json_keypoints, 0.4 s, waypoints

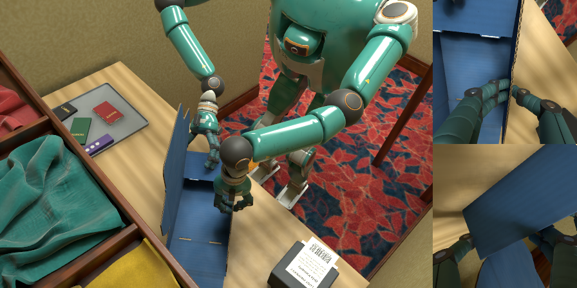R 628 11 826, 76 44 -48, -23 87 42, 82, tips 0 -50 146, 12 50 147, -12 49 147. L 672 178 825, 0 0 -100, -62 79 0, 0, tips 0 15 143, 12 2 144, -12 1 144. Base. Camera 1060 455 1669, -48 -41 -77, -67 74 2
{"right": {"points": [536.5, -41.8, 883.1, 639.9, -34.1, 803.9, 615.9, 55.3, 847.3], "thumb": [0.0, -50.2, 145.7], "index": [11.5, 49.7, 147.0], "middle": [-11.5, 48.6, 146.6]}, "left": {"points": [671.4, 177.8, 945.4, 665.6, 186.0, 825.4, 677.9, 170.3, 825.4], "thumb": [0.0, 14.9, 143.2], "index": [11.5, 1.6, 144.1], "middle": [-11.5, 0.6, 144.1]}, "base": [0.0, 0.0, 0.000]}

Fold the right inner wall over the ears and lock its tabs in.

{"right": {"points": [540.0, -19.4, 902.5, 609.4, -42.8, 795.4, 617.5, 51.1, 825.8], "thumb": [0.0, -48.9, 146.1], "index": [11.5, 46.5, 146.7], "middle": [-11.5, 48.8, 146.6]}, "left": {"points": [670.7, 178.8, 935.3, 663.6, 186.5, 815.3, 675.9, 170.7, 815.3], "thumb": [0.0, -6.0, 133.3], "index": [11.5, 17.6, 135.1], "middle": [-11.5, 16.0, 135.7]}, "base": [0.6, -0.2, 0.000]}
